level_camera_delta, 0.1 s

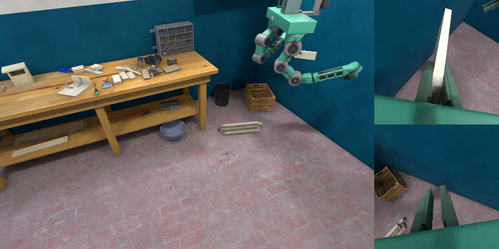R 1297 814 1530, 42 64 64, 84 -1 -54, 15. L 1129 764 1979, 60 58 -56, -68 0 -73, 14. Base. Camera 1604, -3 64 77, 100 5 0

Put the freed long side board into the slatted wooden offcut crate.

R500521500 L500520500500500500486 B500500500
